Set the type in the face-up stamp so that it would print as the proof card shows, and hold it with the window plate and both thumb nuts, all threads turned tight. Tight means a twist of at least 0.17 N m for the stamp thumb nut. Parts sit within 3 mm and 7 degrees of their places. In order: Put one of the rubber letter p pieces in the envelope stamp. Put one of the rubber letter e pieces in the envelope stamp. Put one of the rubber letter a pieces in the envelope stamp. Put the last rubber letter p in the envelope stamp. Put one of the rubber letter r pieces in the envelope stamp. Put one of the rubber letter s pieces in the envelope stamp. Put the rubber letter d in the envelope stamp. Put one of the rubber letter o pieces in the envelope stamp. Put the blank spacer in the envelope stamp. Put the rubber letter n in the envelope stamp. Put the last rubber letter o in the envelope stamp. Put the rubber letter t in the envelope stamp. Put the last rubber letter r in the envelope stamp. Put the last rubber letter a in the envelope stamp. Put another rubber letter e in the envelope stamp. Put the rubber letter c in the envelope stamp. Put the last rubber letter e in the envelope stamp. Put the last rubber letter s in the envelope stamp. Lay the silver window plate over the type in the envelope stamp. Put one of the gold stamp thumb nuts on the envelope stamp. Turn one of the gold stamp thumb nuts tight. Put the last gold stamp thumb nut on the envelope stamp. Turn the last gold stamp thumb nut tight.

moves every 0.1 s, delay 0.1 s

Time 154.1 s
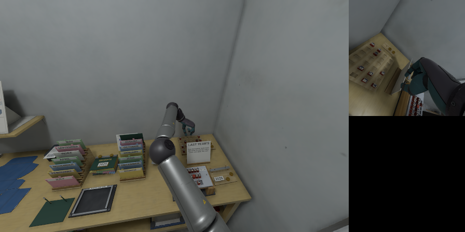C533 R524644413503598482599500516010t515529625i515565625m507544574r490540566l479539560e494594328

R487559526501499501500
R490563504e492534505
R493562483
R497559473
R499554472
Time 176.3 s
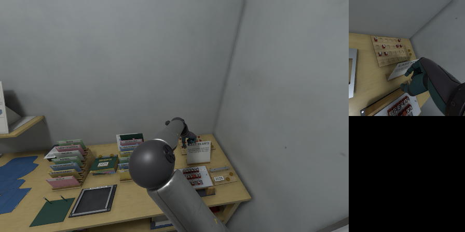C533 R521644391501599486561510579013t515527625i515567625m506543574r490540566l479539560e492558292

R507503559502474505500
R507511554502474505500
R507520548502475506500
R507529542502475506500e538514542
R507539536502474506500
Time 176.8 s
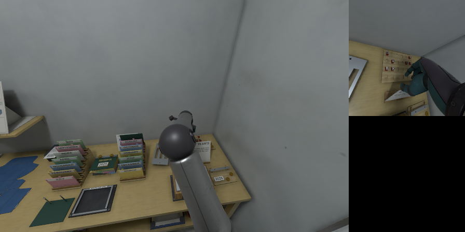C533 R523648412499599487530512595013t515527625i515567625m506543574r490540566l479539560e506560310

R507547531502474506500
R507553527502474506500
R507556525502475506500
R506557523501477505500
R505557519501480505500
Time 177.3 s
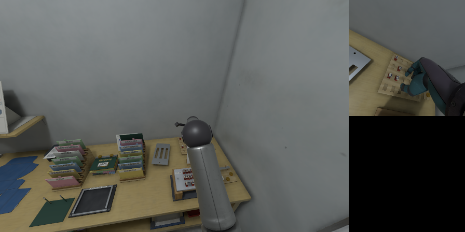C533 R525667423497599488496512599013t515527625i515567625m506543574r490540566l479539560e524569325

R503554513501485504500
R502547507
R501534502
R500520500
R500509499
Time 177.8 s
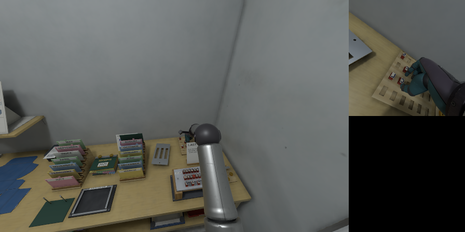C533 R525684427495599488482511598013t515527625i515567625m506543574r490540566l479539560e533579334

hold
hold
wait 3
R501504499
R502509499
R502511499
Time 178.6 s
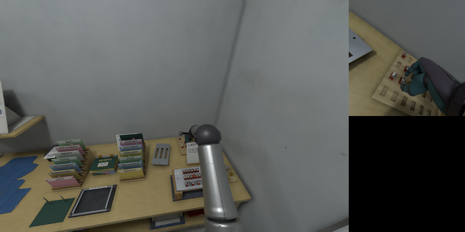C533 R525685427495599488482511598013t515527625i515567625m506543574r490540566l479539560e533580334

R502511499t500506500i500495500
R501508499
R501506499i500495500
Rt500505499i500495499
Rt501510497i502491497m500500497r500500497l501501498
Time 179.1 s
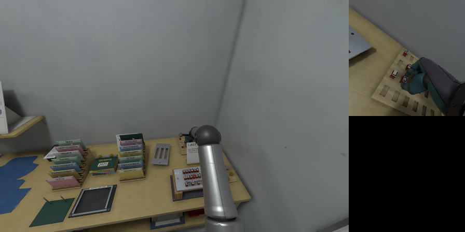C533 R526689427495599488482511598007t515531625i515562626m506543574r490540566l479539560e534582335

Rt501511497i502491497
Rt500508498i501493498m500500497r500500497l501500497
Rm500500497r500500497l500500498
Rt501508497m500500497l500500498
R500498499i501494498m500500497r500500497l500500498
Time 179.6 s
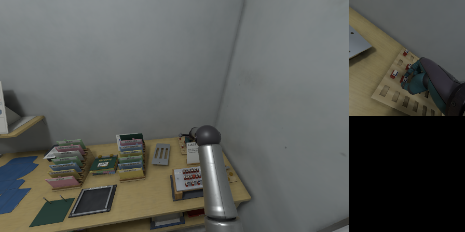C533 R526689427495599488482511598005t515533625i516561625m507544570r490540562l479539556e534582336

R500487499t501507498m500500497r500500497l501501498
R500473498t500508498i501493498m500500497l500501498
R501456495t501512496i502488496m500500497r500501498l500501498
R502445491t501513496i502487496m500500497r500501498l500500498
R503436484m500501498l500501498e493461472
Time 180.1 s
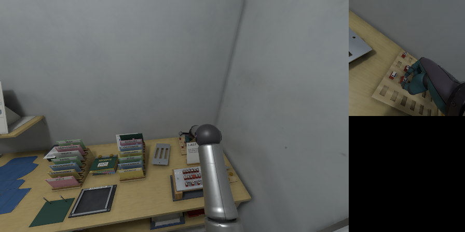C533 R526681426495599489482510598004t515534624i516562625m507544565r490541558l479541553e533576332

R503431478m500501498r500501499
R504428472r500501499
R504428467
R506433460r499501499
R508439452
